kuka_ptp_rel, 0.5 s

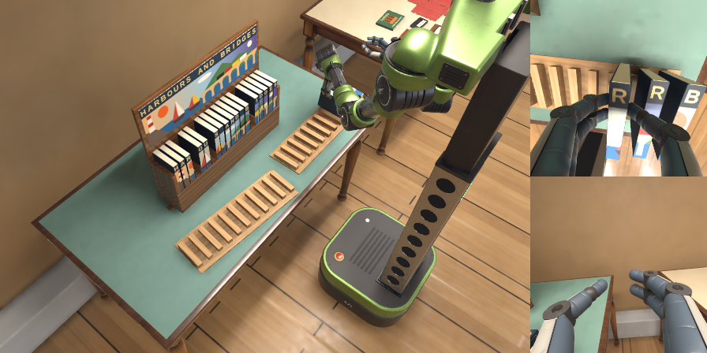R joints 56 -4 90 90 -96 -5, 499 -441 235, 100 0 0, 0 -100 0, 29, tips 0 -24 146, 12 23 147, -12 22 147. L joints -39 28 66 30 -74 126, 506 -181 127, -5 8 -100, -1 -100 -8, 18, tips 0 17 144, 12 -18 146, -12 -18 146. Torso joints 717. Base. Camera -188 1138 1480, 37 -46 -80, -78 -63 0

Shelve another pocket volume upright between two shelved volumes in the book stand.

R: PTP_REL {A1 -0.08, A2 0.02, A3 -0.04, A4 -0.02, A5 0.09, A6 -0.01}
R: GRIP(29.3)
L: PTP_REL {A1 2.33, A2 -11.67, A3 26.78, A4 -6.79, A5 -5.96, A6 -2.31}
L: GRIP(3.2)
L: SET_middle({middle_x 0.0, middle_y 1.1, middle_z 0.0})
